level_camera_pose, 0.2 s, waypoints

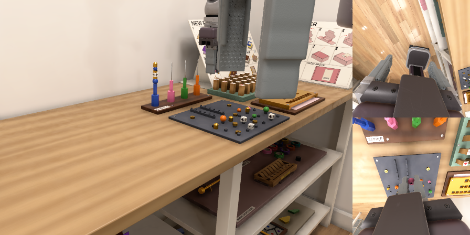R 116 174 949, 1 100 0, 60 -1 80, 17. L 66 49 273, 0 100 0, -15 0 99, 94. Base. Camera 303, 1 33 94, 100 -3 0
R529544487501600500560499580017 L516512318500600500485500599094 B500500500

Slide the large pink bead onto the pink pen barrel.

R507536495500600500560500580014
